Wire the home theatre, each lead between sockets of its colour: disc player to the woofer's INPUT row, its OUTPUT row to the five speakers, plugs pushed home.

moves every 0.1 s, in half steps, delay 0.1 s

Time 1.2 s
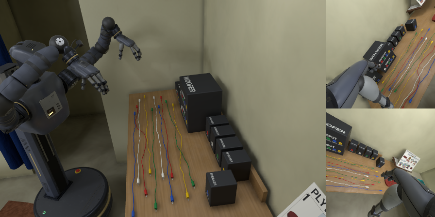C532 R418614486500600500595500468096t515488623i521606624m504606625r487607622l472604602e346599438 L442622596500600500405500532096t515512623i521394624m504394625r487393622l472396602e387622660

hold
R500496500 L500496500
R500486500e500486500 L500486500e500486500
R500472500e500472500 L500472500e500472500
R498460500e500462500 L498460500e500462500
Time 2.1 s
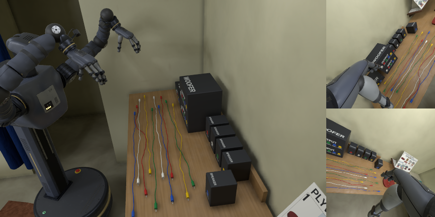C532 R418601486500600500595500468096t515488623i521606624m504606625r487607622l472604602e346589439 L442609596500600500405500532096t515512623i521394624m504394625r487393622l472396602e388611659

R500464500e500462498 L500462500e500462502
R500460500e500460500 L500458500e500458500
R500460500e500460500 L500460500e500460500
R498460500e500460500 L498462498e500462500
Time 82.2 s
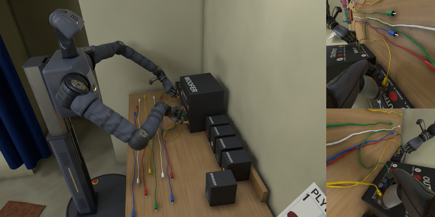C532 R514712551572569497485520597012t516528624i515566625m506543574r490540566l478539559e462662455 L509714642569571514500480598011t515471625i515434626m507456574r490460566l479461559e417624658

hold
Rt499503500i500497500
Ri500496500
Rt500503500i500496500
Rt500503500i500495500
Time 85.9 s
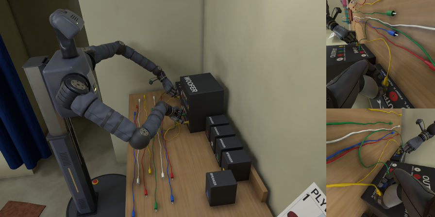C532 R515710551572569497485520597011t515528624i515566625m507543574r490540566l478540559e463661455 L509714642569571514500480598011t515471625i515434626m507456574r490460566l479461559e417624658

R500472500
R500482500
hold
hold
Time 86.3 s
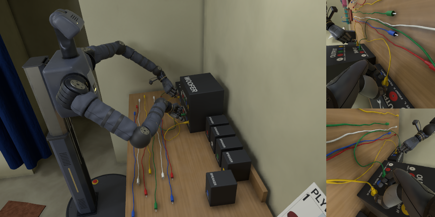C532 R514706551572570497485520597011t515528624i515566625m507543574r490540566l479539560e464659454 L509714642569571514500480598011t515471625i515434626m507456574r490460566l479461559e417624658

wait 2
R498486486502510498500t500503500i500497500 L492496499500490500500t500499500i500502500
R492476470502522498500t501507498i501494498l500500499 L482494497498480498500t501493498i501508498m500500499
R487478453503530496500t500503500i500498500l500499500 L478492497497472495500t500498500i500503500m499500500
R485484441505532497500t501507498i501493498r500500499l500500499 L476494496497466495500t500493498i501507498m500500499r500500499
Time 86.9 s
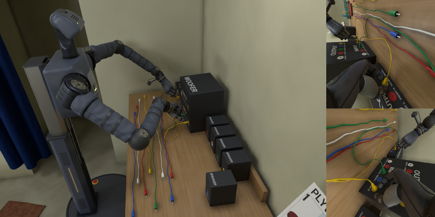C532 R514703547572569490495519598005t516532623i516562624m507543574r490540566l479539559e463660452 L507713642568571520491481598005t516468624i516439625m507456574r490460566l479461559e414623659

R484494435505534497500t501517494i502484494m500500497r500500497l500500498 L478494497497464495500t499501501i499498501m500500501r500500501
R486500433503536496500t500501500i500499500m499500500r500501500l500501500 L480494497497466495500r500500501
R486502435503536496500t500507498i501495498m500500498r500501499l500500499 L482494497497466495500t500503501
R486504435505536497500t499492503i498508503m500500502r500500502l500500501 L480496497497464495500i500499500
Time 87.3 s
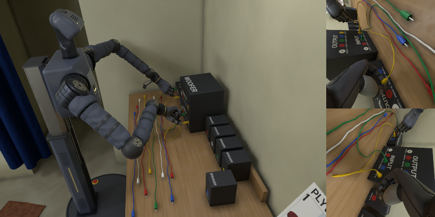C532 R510701532569568474521515597000t516539622i517555623m506543573r490540565l478539558e456665445 L502712642563569536465484592005t515468624i515438626m506457574r490460566l479461559e407622662

R486506435505536497500t499492503i498507503 L478496499497464495500
R484506433503536496500 L480496497497466495500
R486508435503536496500t500496501e471510477 L480496497497466495500
R486510435503536496500i500501500e473508478 L480496497497466495500
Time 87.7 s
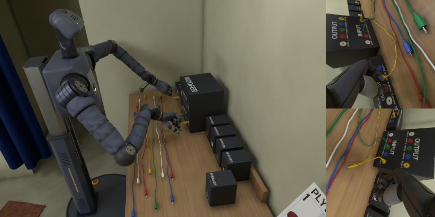C532 R507702517562567459546511588005t515532625i515562626m506543574r490540566l478539559e449669439 L497711642554568549441488580006t515468624i515438626m506456575r490460566l479461559e403623663

R488510435503536496500 L482496499499464496500
R486510435503536496500 L482498499499464496500
R486512433503536496500 L480498497497466495500
R488512433505536497500 L480500497497466495500e511508496
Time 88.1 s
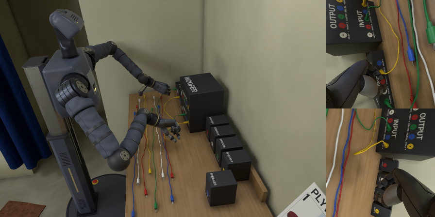C532 R503705503551567446568507573006t515532624i515562626m506543574r490540566l478539559e443671434 L492711642541568561422492562006t515468624i515438626m506456575r490460566l479461559e401625663

R488512435505536497500 L482502499497464495500
R488514435503536496500 L484502500497464495500
R488516435503534496500 L482504499499464496500
R488516433503534496500e479500480 L482506497499466496500
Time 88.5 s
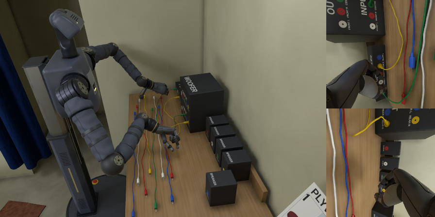C532 R500708488536568436585503552006t515532624i515562626m506543574r490540566l478539559e437672430 L488711643526569568408496540006t515468624i515438626m506456575r490460566l479461559e403627662

R486518433503536496500e480498483 L484508500497466495500
R488518433505536497500e480500487 L484510500497464495500
R490520436505536497500e480502487 L488514500499464496500
R490524438503534496500 L492518499499466496500
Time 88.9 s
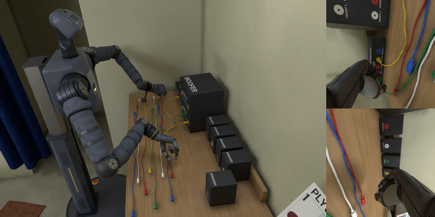C532 R497712473521570431596499528006t515532624i515562626m506543574r490540566l478539559e432672426 L484713642510570571401500514006t515468624i515438626m506456575r490460566l479461559e408631660

R490526450503530496500 L496518499497470495500
R494524463502524498500 L496518499498476498500
R497516481502514500500 L498512502500486500500
R499506496500506500500
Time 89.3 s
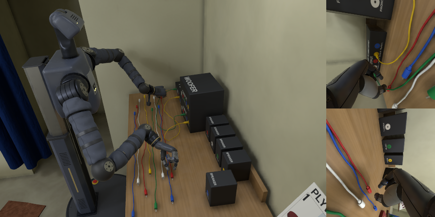C532 R495717463508571430600497508006t515532624i515562626m506543574r490540566l478539559e428673425 L482717642498570571400503494006t515468624i515438626m506456575r490460566l479461559e413637656

hold
hold
R506516499
R512532498
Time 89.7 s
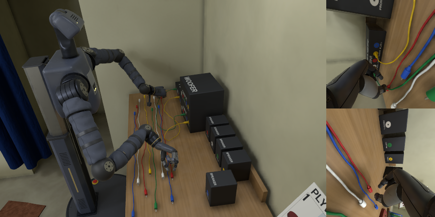C532 R495717463507571430600497507006t515532624i515562626m506543574r490540566l478539559e428673425 L482717642497570571400503493006t515468624i515438626m506456575r490460566l479461559e413637656

R508536499
R502530500
R500522502
R498514500
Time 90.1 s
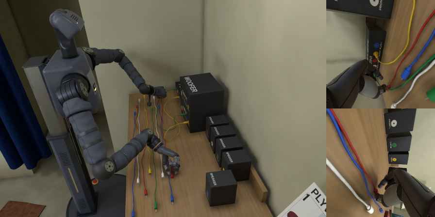C532 R496724463507570429600497507007t513531624i515562626m506543574r490540566l478539559e427675427 L482717642497570571400502493006t515468624i515438626m506456575r490460566l479461559e413637656

R496510497
R494504497
R492504497t503501500
hold
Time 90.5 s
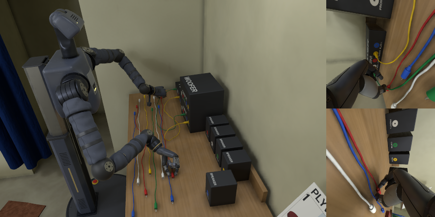C532 R495725463507571430600497507006t513532624i515563626m506543574r490540566l478539559e427675428 L482717643497570571400503493006t515468624i515438626m506456575r490460566l479461559e413637656

Rt503499500
Rt503503501i501495500
Rt502503501i501494500
Rt502504500i501493499
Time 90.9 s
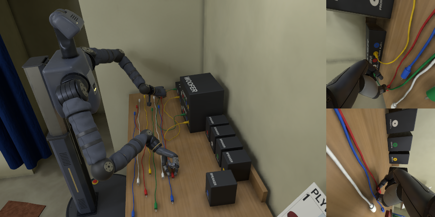C532 R495725463507571429600497507004t514534625i515563626m506543574r490540566l478539559e427675427 L482717643497570571400503493006t515468624i515438626m506456575r490460566l479461559e413637656

Rt501506499i501491499
Rt501507499
Rt501505499i501493498
Rt502510497i502488496m500500497r500501498l501500499
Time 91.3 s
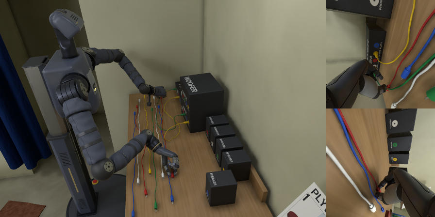C532 R495725463507571429600497507000t514536625i515560627m506543574r490540566l478539559e427675427 L482717643497570571400503493006t515468624i515438626m506456575r490460566l479461559e413637656

Rt503515494i503483493r500500497l501500497
R498504498m500500497r500500497
R499496496t502515495i503481493m500500497r500500497
R497486491m500500497r500500497l501500498
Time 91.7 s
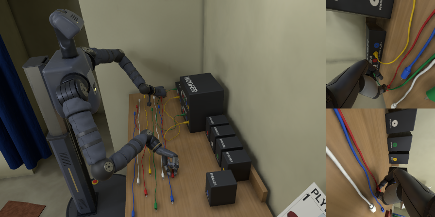C532 R495725463507571429600497507000t514537624i515559626m507543571r490540563l479539556e427675427 L482717642497570571400502493006t515468624i515438626m506456575r490460566l479461559e413637656

R500478484t502513496i503484495m500500497r500500497l501501498
R502476476500502500500t502510497i502490497m500500497r500500497l500501498
R503480470t501508498i501492498m500500497r500500497l500500498
R503484466i501491497m500500497r499501498l500501498e498476471
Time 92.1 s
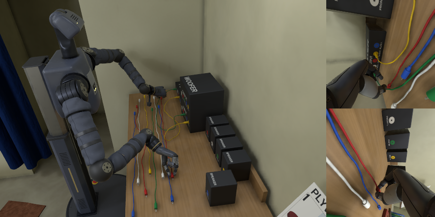C532 R495721459506571430600497506000t514536625i516559626m507544567r491540560l479540554e426673424 L482717642497570571400502493006t515468624i515438626m506456575r490460566l479461559e413637656

R503488466m500501498l500501499e498474471
R503492466t501509497r499502499
R502496464
R501496466
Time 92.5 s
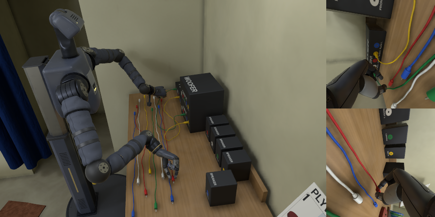C532 R496719452506571430600497506001t514536625i516558626m507545565r490541558l479541553e425668418 L482717642497570571400502493006t515468624i515438626m506456575r490460566l479461559e413637656

R503496470
R502498476
R500500486
hold
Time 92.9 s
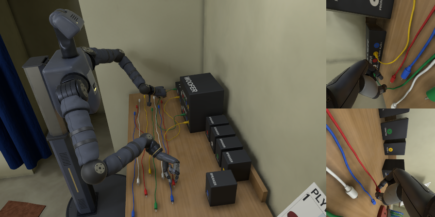C532 R496718446506571430600497506001t514536625i516558626m507545565r490542558l478541553e424665414 L482717642497570571400502493006t515468624i515438626m506456575r490460566l479461559e413637656

hold
hold
L500518484
L500534472
L501538478e521520483
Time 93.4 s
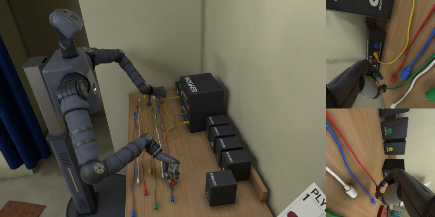C532 R496718446506571430600497506001t514536625i516558626m507545565r490542558l478541553e423664414 L482718641497570571400503493006t515468624i515438626m506456575r490460566l479461559e414638655

L501530492
L500520500
L498514500
hold
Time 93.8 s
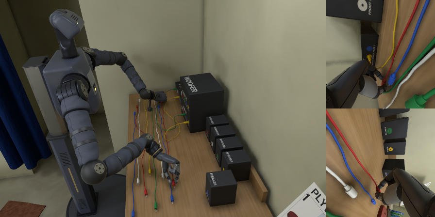C532 R496718446506571430600497506001t514536625i516558626m507545565r490542558l478541553e423665414 L482725638497570571400502493006t515468624i515438626m506456575r490460566l479461559e417642652

L500506500498500500500
Lt502496500i501504500
Lt502495500i501505500
Li501505500
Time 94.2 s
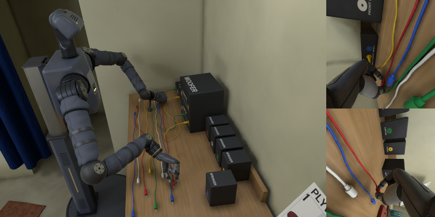C532 R496718445506571430600497506001t514536625i516558626m507545565r490542558l478541553e424665414 L482725638498571571400503493005t514468624i515439626m506456575r490460566l479461559e417642652

L498506502t501495500i501507500
Lt501500500i501508500
Lt501495498i501507497m500500499r500500499
Lt502489496i502511495m500500497r500500497l500500498
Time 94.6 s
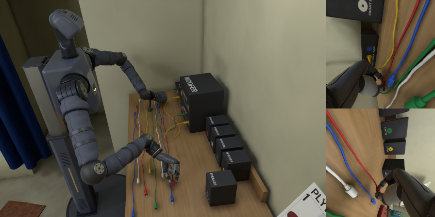C532 R496718445506571430600497506001t514536625i516558626m507545565r490542558l478541553e423665414 L483725638498571571400504493002t514466625i515442627m506456575r490460566l479461559e417642652

Lt503484494i503515493
R500498502500498500500 L496504501t502486496i503516494m500500497r500500497l501500497
R498488510500496500500 L494498501500502502500m500500497r500500497
R497478522500490500500 L496490501500506502500t502488496m500500497r500500497l501499498
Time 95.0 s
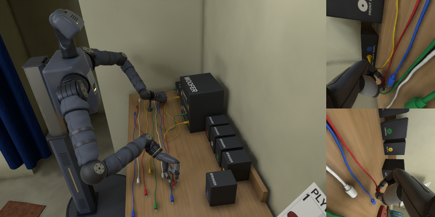C532 R496718446507571430600497507001t514536625i516558626m507545565r490542558l478541553e423664414 L483725638498571571400504494000t514463624i516441626m506456571r490460563l479461557e417642652

R495472542500482500500 L498482502502514502500t502489496i502514495m500500497r500500497l500500498
R492474562500474500500 L498478502504522503500t501493498i501509497m500500497r500500497l500500498
R489476581500468500500 L495478503503528505500t501495499i501507498m500500497l500500498
R489478595500466500500e519514523 L495480503503532505500m500500497r500499498l500499498
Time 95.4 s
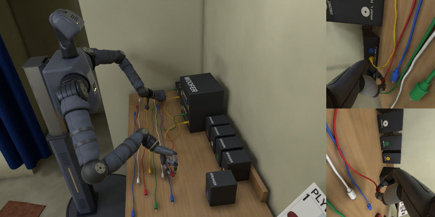C532 R495713456517571432597497522001t514536625i516558626m507545565r490542558l478541553e424664414 L482721639505569572400501506001t514465624i516442626m507456567r490460559l479460554e414639655

R488480601498466500500 L495480503503532505500t501493498
R490482602498466500500 L495482505501532504500r499498499
R490486600500466502500 L495482507501532504500
R490486600500466502500 L497480508504532503500
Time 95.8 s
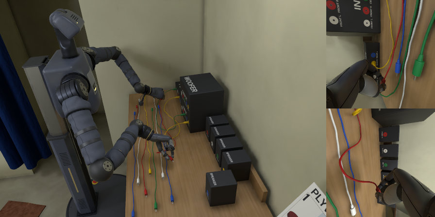C532 R494708478534570437589498546001t514536625i516558626m507545565r490542558l478541553e428669420 L482717640520568570405498530001t514465624i516442626m507456565r490459558l479459553e407633660

R490488600500466500500e526518541 L497482508504532503500
R490488600502466500500e528516541 L496482510503532505500
R490490600502466500500t501510497i501492498e528516543 L498482512503532505500
R492492600500464500500 L498484512503532505500
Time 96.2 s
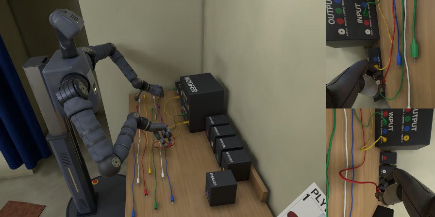C532 R492706500549570448574498567001t514536625i516558626m507545565r490542558l478541553e433673429 L482713641535567565414494551001t514465624i516442626m507456565r490458558l479459552e399628663

R494492600500464500500 L498484514503532505500
R494492600500466502500t502510497i502490497 L500484516501532504500
R492492600500466502500i502491497 L501486516501532504500
R495492598500466500500i501491497e533500550 L503488517504532503500
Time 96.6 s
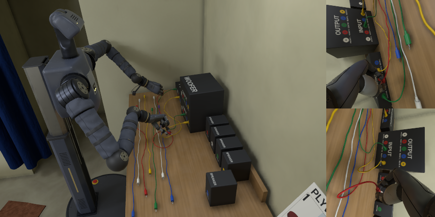C532 R491704523560570462555499584001t514536624i516559626m507545565r490542558l478541553e439677440 L482710644547567557429490570001t515465624i516442626m507456565r490458558l479459552e391623665

R497494599500466500500t502511497i501490497e535496550 L505490517504532503500
R499496599502464500500t502512496i501489496m500500499r500501499l500500499e534494552 L509492518503532505500
R501496599502464502500t502514496i502487496 L511496518503530505500
R501494599500466502500t502515495i502485495m500500498r500501498 L514496516503530505500
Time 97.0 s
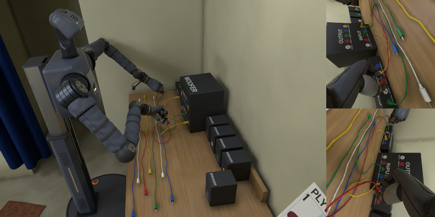C532 R491703545568570478531499595000t514537624i516559626m507545564r490542557l478541552e446676452 L484708647558567546449486585001t515465624i516442626m507456565r490458558l479459552e388620666

R503496598500466500500t502516495i503484495 L514498512503532505500
R507496596500464500500t502516494i503483494l500501499 L517500511503532505500
R512498591502464502500 L517502511503532505500
R516500581502466502500 L519502509503532505500e525506496
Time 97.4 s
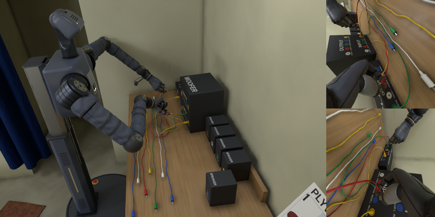C532 R492702567571570496506500600000t514537624i516559626m507545563r490543556l478542551e454674464 L487708650565568533470482594001t515465624i516442626m507456565r490458558l479459552e391617666

R521502560500470500500 L519504507501528504500
R522502538500476500500 L515504504501522504500
R516502517502486500500 L510500504502514502500
Rt503514496i502486495 L504498499
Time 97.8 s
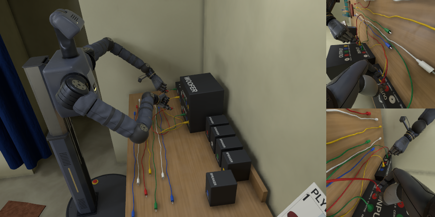C532 R496702580570570510486501599000t514537624i516559626m507545563r490543556l478542551e460667472 L491709651569570521489480597001t515465624i516442626m507456565r490458558l479459552e396619665

Rt502510497i501490497
Rt502509498i501492498m500500501r500500501l501499501
R500500500
Rm500500502
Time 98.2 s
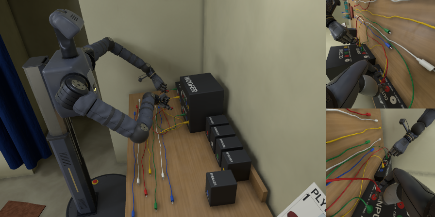C532 R496702580570570511485500599000t514537625i516559627m507545563r490543556l478542551e461667472 L491708650569570521490480598001t515465624i516442626m507456565r490458558l479459552e397619665

Ri502490497r500500501l501500501 L500500500
R500500500 L500500500
R512514504500498502500 L512514502500498498500
R525530508 L526530502
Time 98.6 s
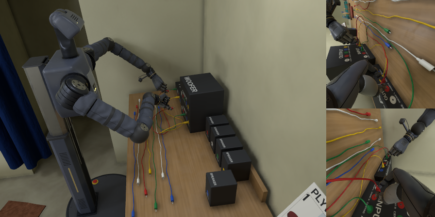C532 R497703580570571511485500599000t514537625i516559627m507545565r490543558l479541552e461667472 L492709651569569521490480598001t515465624i516442626m507456565r490458558l479459552e397619665

R535538510500498502500 L534540503
R537536510500496502500 L538538504500498498500
R533526509 L534528501
R529514507 L530514501
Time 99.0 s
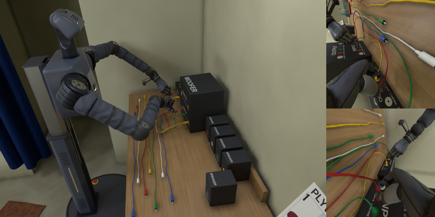C532 R504710582569572512482500598000t514537625i516559627m507545565r490543558l479541552e462666475 L499717651569569522489480597001t514465624i516442626m507456565r490458558l479459552e404625662

R524506504 L524504502
R520502503 L520500503
R514500502 L516500502
R512498502 L512500502
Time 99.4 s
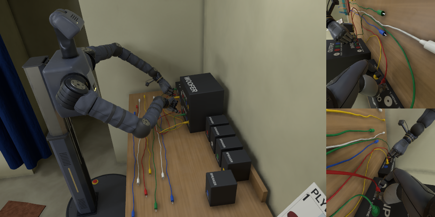C532 R509712583569572512482500598000t514537625i516559627m507545565r490543558l479541552e463664477 L504718652570568522488480597001t515465624i516442626m507456565r490458558l479459552e410628660

R510498502 L510500502
R508500501 L510498500
R506500501
hold
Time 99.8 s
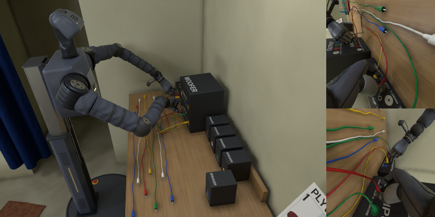C532 R511712584569572512482500598000t515537625i516559627m507545565r490543558l479541552e464663478 L506718652570568522488480597001t515465624i516442626m507456565r490458558l479459552e412628659

Rt501510497 Lt501491498i501509497
Rt501511496i501489496 Lt501493498i501508497m500499499
Rt501514495i501486495m500500499r500500499 Lt501490497i501510496
R504500499500500502500t502522491i503477491r500499500 L504500501t502482493i503517493m500499500
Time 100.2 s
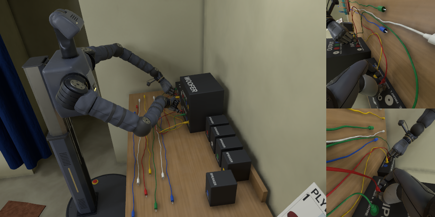C532 R511711584569572512482500598000t515537625i516559626m507545565r490543558l479541552e464663478 L506718652570568522488480597001t515465624i516442626m507455565r490458558l479459552e412628659

Rt504530486i506470486r500500499 L504500501500498500500t503473488i505527488
R504500499t504533484i505467483l500500499 L504500499t504466483i506534482r500499499l500499499
R504500501t505536481i505463479m500500499 L506500501t505465482i507535480m500500499
R508500501t506537480i507462478 L508500501r500499498
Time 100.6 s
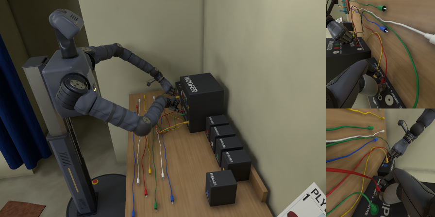C532 R511711583568572512482500598000t514538624i516559626m507545564r490543557l479541552e464662478 L506718652569568523488480597000t515463624i516443626m507455565r490458557l478459552e412628659

R510502500r500501499 L510500502500502500500m500500498l500500499
R517502497500496500500e514480500 L517500505500504498500
R523504495500492500500e520472499 L525500506500506498500
R529504496500492500500e520472501 L527500508500508500500
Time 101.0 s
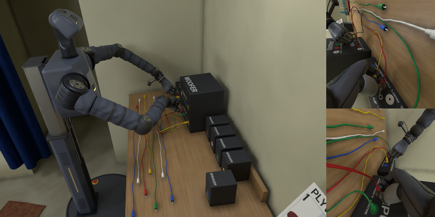C532 R512711584568572514480500598000t515538624i516559626m507545563r490543556l478541551e466660479 L508718652570568521490480598000t515463624i516442625m507455563r490457556l478458551e413629658

R533506495500492500500e518472503 L533498509500508500500
R533506495e514478504 L533500509
R527504494e506490501 L527500506502500498500t502466482
Re502496500
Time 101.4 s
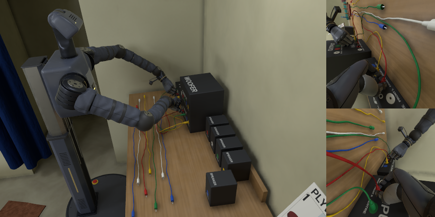C532 R514711584566573518475499597000t517539624i516559626m507545563r490543556l478541551e469656479 L510718653570569517495481598000t518463624i516442625m507455563r490457556l478458551e417630656

Rt503535481
L523500506
R515504496 L516500502
R505502497 L506498501
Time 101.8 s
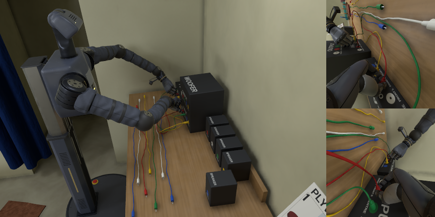C532 R514711584566573518475499597000t517540624i516560627m507545563r490543556l478541551e469655479 L510718653571569517495480598000t518463624i516442625m507455563r490457556l478458551e417630656

R500500498 L502498500500500498500
R498500500t502530485i506466482 L498498500t502470486i506531484
R498500498t501513495i502485495 L498498500t501487495i503514495
R498498498t501500500i500501500 Lt501500500i500499500
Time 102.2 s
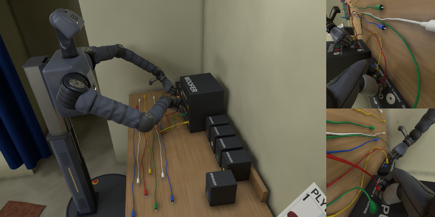C532 R514712584567572517476500597000t516539624i516560627m507545563r490543556l478541551e468657478 L509718653571568517495480598000t517463624i516442626m507455563r490457556l478458551e415629658

R498498500t501498500i500502500 L498500500t500502500i499498500
Rt501497500i500502500 L498500500t500503500i499497500
Rt501496500i500503500 Lt500503499i499497499
Rt500492500i500506499m500500502r500498503l500499502 Lt499506500i499494499m500501504r500500503l501501503
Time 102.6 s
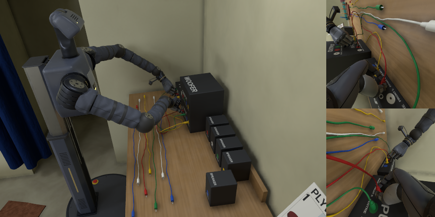C532 R514711583567572517476500597003t516536624i516563627m507545563r490543556l478541551e468657478 L509717653571568517495480598004t517466624i516439626m507455563r490457556l478458551e415629658

Rt499493500i499503499m500499507r500499503l500498505 Li499496500r500501504l500501503
Ri499501499m500500505r500498506 Lt499504500m500501508r500502507l501502506
R500500498i499499499m499501505 L500500498t499501500m500500505
Rm499501503r500500504l501500502 Li500501500m500499504r500499503l500500503
